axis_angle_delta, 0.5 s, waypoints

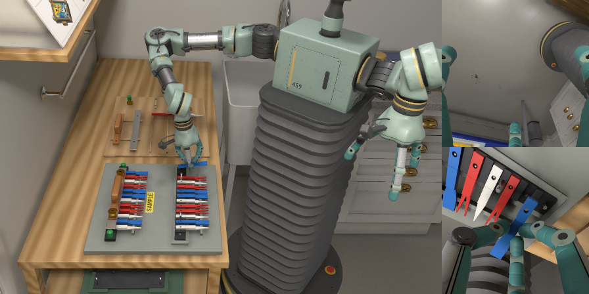R 366 -268 882, -12 14 -98, -77 -64 0, 11, tips 0 -16 147, 9 8 145, -10 8 145. L 511 367 1260, 0 0 -100, 0 -100 0, 142, tips 0 82 147, 71 -41 147, -71 -41 147. Base. Camera 1352 494 1818, -69 -45 -57, -59 81 7

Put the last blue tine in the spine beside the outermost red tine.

right position: 0.2 0.1 -2.0; rotation: 0.58 -0.82 -0.02 0.2; gripper: 0.0; thumb: 0.0 0.7 -0.3; index: -0.2 -0.4 -0.1; middle: 0.1 -0.3 -0.1
left position: 0.0 -0.1 0.0
base: 0.0 0.0 0.0
